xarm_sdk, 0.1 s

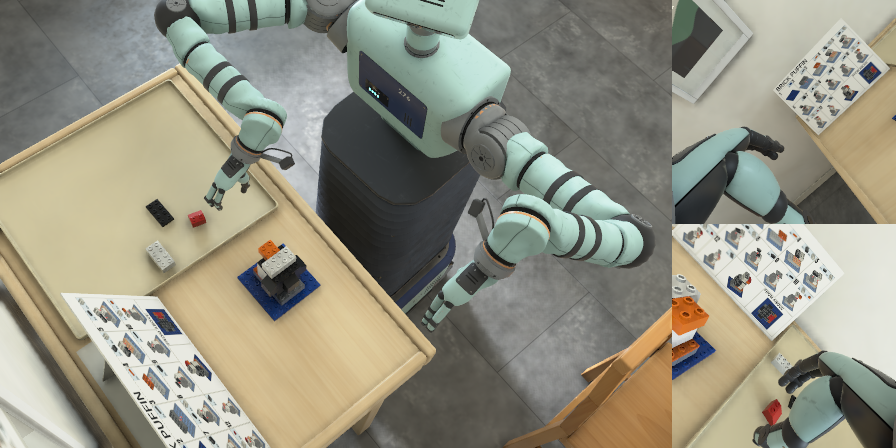R 456 -99 976, 0 0 -100, 100 -10 0, 50, tips 13 9 105, 18 71 106, 4 72 105. L 399 395 1218, 0 0 -100, -100 0 0, 81, tips 13 10 103, 18 -89 104, 3 -90 105. Base. Camera 876 514 2324, -36 -28 -89, -72 69 7
right.set_servo_cartesian([455.8, -98.7, 975.8, 179.8, -0.3, 84.3])
right.set_gripper_position(528)
right.move_thumb(13.0, 8.7, 104.6)
right.move_index(17.5, 71.2, 105.8)
right.move_middle(3.8, 71.7, 105.2)
left.set_servo_cartesian([398.8, 395.3, 1218.2, 179.9, -0.2, -90.1])
left.set_gripper_position(850)
left.move_thumb(12.7, 10.3, 103.3)
left.move_index(17.8, -89.0, 104.3)
left.move_middle(3.5, -89.5, 105.3)
base.move(0.0, 0.0, 0.0)

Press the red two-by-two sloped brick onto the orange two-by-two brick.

right.set_servo_cartesian([451.3, -142.6, 953.5, 180.3, 0.0, 83.3])
right.set_gripper_position(545)
right.move_thumb(13.2, 7.0, 104.5)
right.move_index(17.4, 71.3, 105.8)
right.move_middle(3.8, 71.4, 105.2)
left.set_servo_cartesian([398.8, 395.0, 1218.2, 179.8, -0.2, -90.0])
